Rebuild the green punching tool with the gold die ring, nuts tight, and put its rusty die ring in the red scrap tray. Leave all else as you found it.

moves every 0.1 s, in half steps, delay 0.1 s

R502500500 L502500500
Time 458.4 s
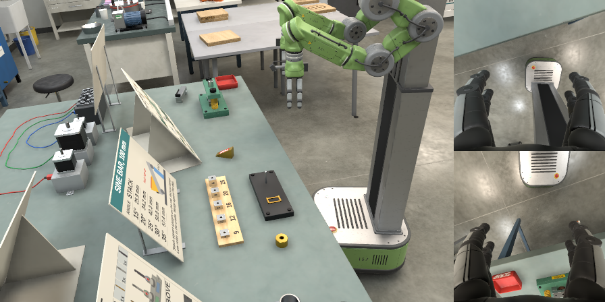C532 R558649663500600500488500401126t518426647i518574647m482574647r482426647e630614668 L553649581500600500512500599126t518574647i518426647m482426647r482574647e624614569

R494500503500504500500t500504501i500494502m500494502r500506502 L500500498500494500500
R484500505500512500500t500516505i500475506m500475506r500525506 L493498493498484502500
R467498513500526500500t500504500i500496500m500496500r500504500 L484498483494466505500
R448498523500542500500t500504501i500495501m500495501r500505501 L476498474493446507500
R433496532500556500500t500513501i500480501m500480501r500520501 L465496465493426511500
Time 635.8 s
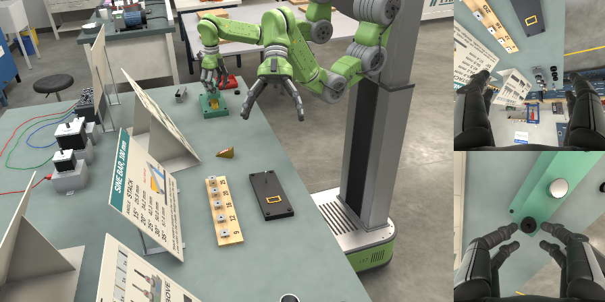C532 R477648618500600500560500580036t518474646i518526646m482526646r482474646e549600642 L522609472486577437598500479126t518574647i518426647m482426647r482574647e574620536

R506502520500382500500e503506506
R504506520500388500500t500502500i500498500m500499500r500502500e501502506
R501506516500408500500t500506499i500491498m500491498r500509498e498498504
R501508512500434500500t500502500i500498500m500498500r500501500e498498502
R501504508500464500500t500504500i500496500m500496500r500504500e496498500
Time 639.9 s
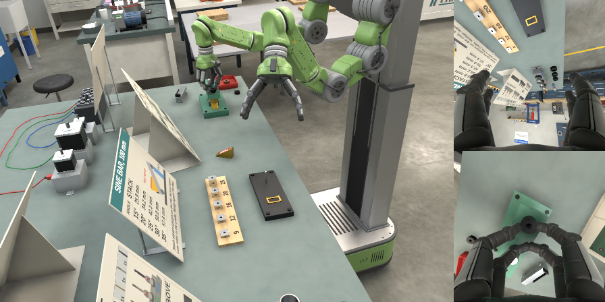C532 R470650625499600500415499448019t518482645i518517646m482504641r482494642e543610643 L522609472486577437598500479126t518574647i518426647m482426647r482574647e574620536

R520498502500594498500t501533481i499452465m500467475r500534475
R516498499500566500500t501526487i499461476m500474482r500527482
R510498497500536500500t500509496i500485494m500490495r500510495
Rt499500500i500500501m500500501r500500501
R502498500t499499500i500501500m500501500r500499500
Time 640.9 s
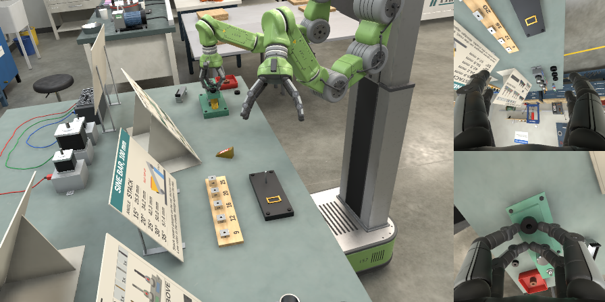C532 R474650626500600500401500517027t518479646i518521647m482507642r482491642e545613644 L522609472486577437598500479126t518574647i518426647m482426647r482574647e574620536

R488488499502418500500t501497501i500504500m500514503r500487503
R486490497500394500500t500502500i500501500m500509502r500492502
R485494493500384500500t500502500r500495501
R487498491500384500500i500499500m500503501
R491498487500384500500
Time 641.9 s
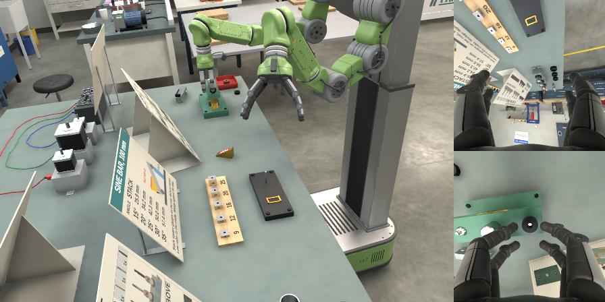C532 R469648620500600501517501401036t518474646i518526646m482526646r482475646e541601641 L522609472486577437598500479126t518574647i518426647m482426647r482574647e574620536

R515498487500384500500
R517500488498384500500
R518500494500384500500e510502499
R520498498500382500500e510512499
R520498500500384500500e510510501
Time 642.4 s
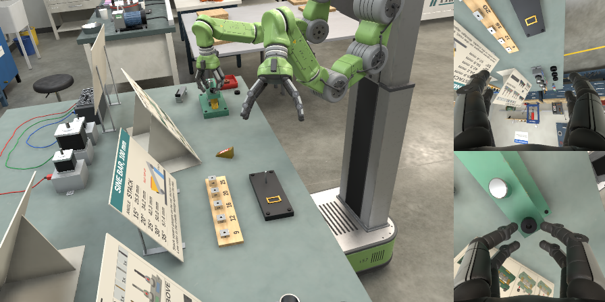C532 R472648617500600500598500482036t518474646i518526646m482526646r482475646e546599641 L522610472486577437598500479126t518574647i518426647m482426647r482574647e574620536

R518498504500384500500e510508503
R519498508500382500500e510508505
R517500513500382500500e510506505
R514498517500384500500e509506507
R512500519502384498500e505510506 Le498498500
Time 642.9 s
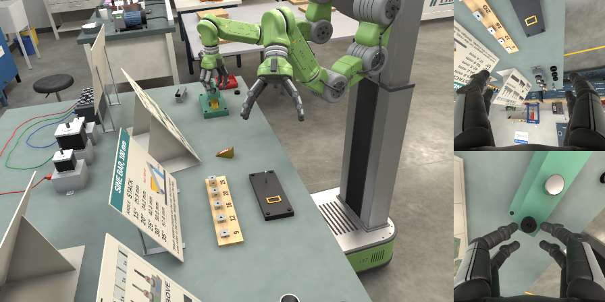C532 R476648618499600500568501573036t518474646i518526646m482526646r482475646e549600642 L522609472486577437598500479126t518574647i518426647m482426647r482574647e574620536

R508504519502382500500e501508506
R504506518500386500500t500502500i500498500m500499500r500501500e501510506 Le498498500
R499508514500408500500t500506499i500491498m500491498r500509498e498502504
R499508512500434498500t500501500i500498500m500498500r500501500e496496502
R501504508500464500500t500504501i500496501m500496501r500505501
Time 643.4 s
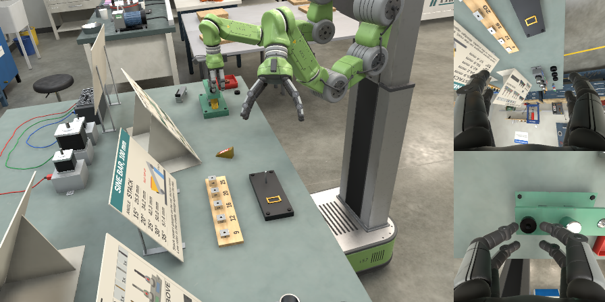C532 R478649622500600500472500596031t518476646i518523646m482524646r482476646e551602644 L522609472486577437598500479126t518574647i518426647m482426647r482574647e574620536

Rt500499500i500498501m500497501
Rt500499500i500496500
Ri500495500m500495500r500505500
Rt500511497i500486495m500486495r500514495
Rt500528489i500465481m500466481r500535481
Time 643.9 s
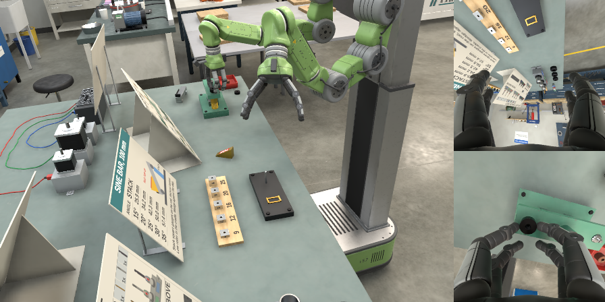C532 R477650623500600500457500591027t518476646i518519647m482518647r482482647e551602644 L522609472486577437598500479126t518574647i518426647m482426647r482574647e574620536

R502498500t500539477i500450461m500454463r500546463
Rt500540475i500449458m500461467r500539467
Rt500540474i500447457m500461467r500539467
Rm500461468r500538468
Rt500539475
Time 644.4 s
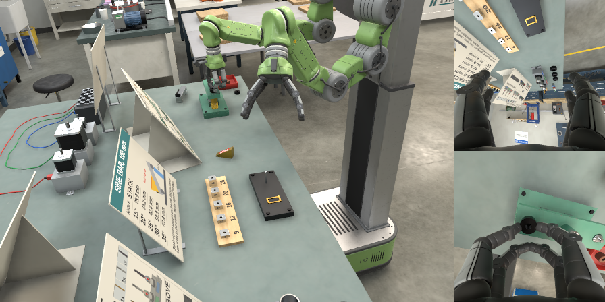C532 R478650623500600500458500591019t518482645i518517646m482504640r482496640e551602644 L522609472486577437598500479126t518574647i518426647m482426647r482574647e574620536

hold
R500496500500504500500
R502496498500524500500
R501496494500552502500
R501496488500582502500
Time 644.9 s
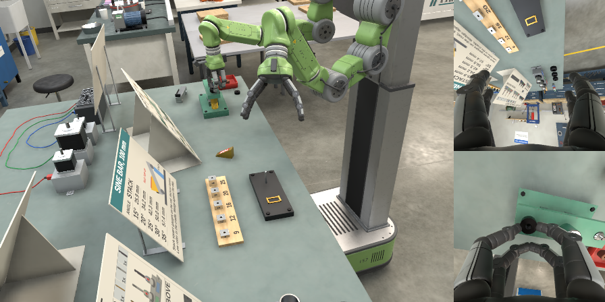C532 R478650623501600500465500594019t517482645i518517646m482504641r482495641e550602644 L522609472486577437598500479126t518574647i518426647m482426647r482574647e574620536

R499496484500606502500
R495496484500618502500
R491496487500620502500
R487496489498620502500
R483496493498620502500e481508492
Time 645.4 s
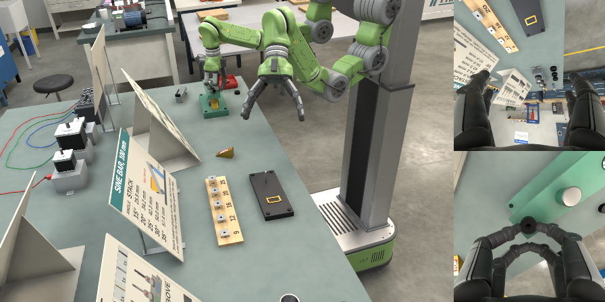C532 R477650617500600500565499576019t517482645i518517646m482504641r482495641e547609641 L522610471486577437598500479126t518574647i518426647m482426647r482574647e574620536

R482496498500620502500e481498492
R482496502500618502500e477502494 Le498498498
R480496506500618502500e478504496 Le498496500
R481496512500620500500
R485496515500620500500e482500500
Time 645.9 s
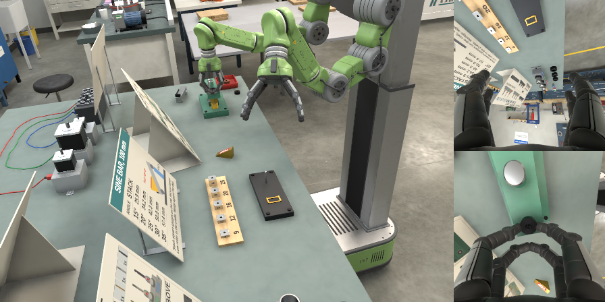C532 R473650616500600500599500487019t517482645i518517646m482504641r482495641e543609640 L522610471486577437598500479126t518574647i518426647m482426647r482574647e575619536

R488496519502620502500e486494503
R492496523502620502500e490498505
R496496524500620502500
R500496526500620500500t502539475i499447457e495502507
R504496526500620500500i499447457e499490508 Le494502497
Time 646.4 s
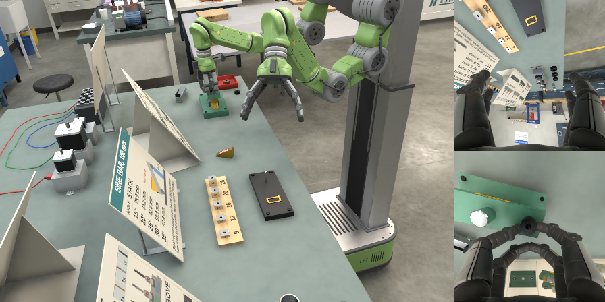C532 R468650619500600500531500405019t517482645i518517646m482504641r482495641e540611640 L522610471486577437598500479126t518574647i518426647m482426647r482574647e575619536

R510496523500620500500i498447458e505492508
R514496521500618500500i498447457e505498508
R518496519500618500500i498447457e507502507
R521496514500620500500i498447457e508502505
R523496510500620498500t500538476i498447457e510498503
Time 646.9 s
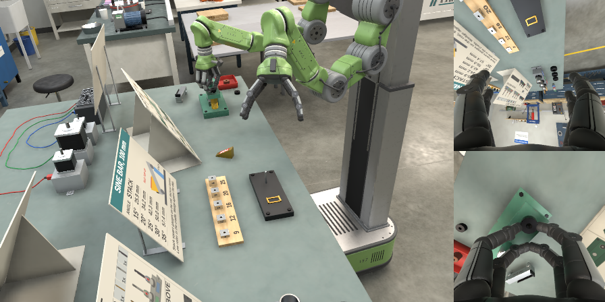C532 R469650624499600500428499430019t519482645i518518646m482504641r482495641e542610643 L522609472486577437598500479126t518574647i518426647m482426647r482574647e575620536

R523496506500614498500i499447457m500462468
R520496500500592500500i499447457
R516496497500568500500t500530484i499456471m500469478r500531478
R510496497498536500500t500511496i499483493m500488494r500512494
Rt500499500i500500501m500500501r500500501e502480500
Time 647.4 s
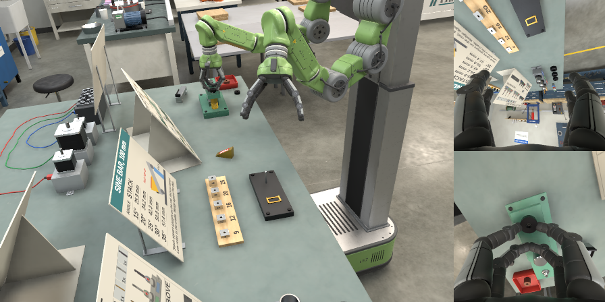C532 R474650626500600501401499516019t519482645i518517646m482504641r482495641e545613644 L522609472486577437598500478126t518574647i518426647m482426647r482574647e575619536

R502498498t500499500i500501500m500501500r500499500
R502498498500498498500t500501500i500499500m500499499r500501499
R502498498500496498500t500501500i500499500m500499499r500501499
R500498498500492500500t500497499i500502499m500502499r500498499
R498494500500474500500t500493500i500505499m500513502r500488502
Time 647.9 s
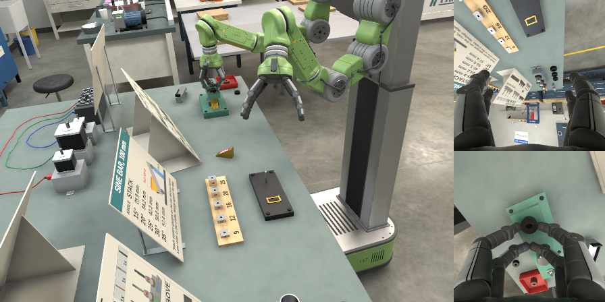C532 R474650625500600500402500519025t519480646i518521647m482507642r482493642e545612644 L522609472486577437598500479126t518574647i518426647m482426647r482574647e575619536

R496488500500450500500t500491500i500506499m500515504r500485504
R492488501500422500500t500496501i500504500m500514504r500486504
R488490499500400500500t500501501m500509503r500491503
R486494495500392500500m500505501
R487498493500392500500m500503501r500497501
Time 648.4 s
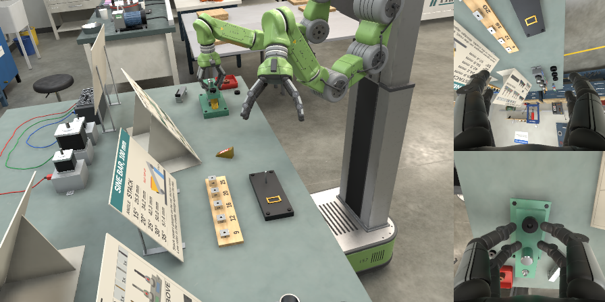C532 R472648625500600500407500463037t519472646i518526646m482522646r482477646e543608643 L522609472486577437598500479126t518574647i518426647m482426647r482574647e575619536

R491498491500390500500
R495498486500390500500
R499498486498390500500m500501500
R503498486498390500500
R505498486500390500500
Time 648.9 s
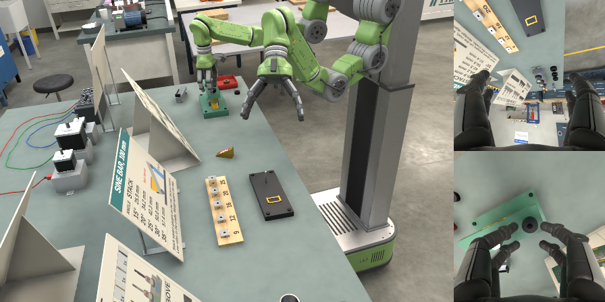C532 R469648622500600500486500401036t519474647i518526646m482525647r482475647e542602642 L522609472486577437598500479126t518574647i518426647m482426647r482574647e575619536

R507498485500390500500
R509498487500390500500
R513498489500390500500
R515498493500392500500e510498497
R518498494500390500500e510508499
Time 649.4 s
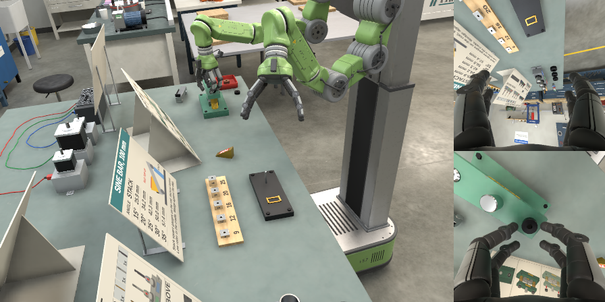C532 R470648618500600501579500438036t519474647i518526646m482526647r482475647e543597641 L522609472486577437598500479126t518574647i518426647m482426647r482574647e575619536

R518498498500390500500e510508501
R518498502500390500500e510506503
R516500505500390500500e510508503
R517500507500390500500e508508503
R515500511500390498500e507506505
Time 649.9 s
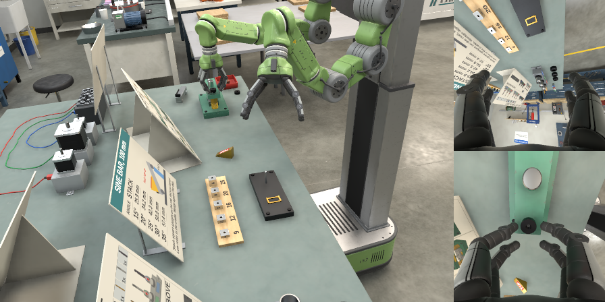C532 R475648617499600500593500537036t519474647i518526646m482526647r482475647e547599641 L522609472486577437598500479126t518574647i518426647m482426647r482574647e574620536

R513498515500390498500e505508506
R510504517500390500500e505510506
R505508516500394500500t500501500i500498500m500498500r500501500e505512506 Le498498498
R505508514500412500500t500504499i500495499m500494499r500506499e500506504
R503508510500436500500t500503500i500499500m500498500r500502500e500500504
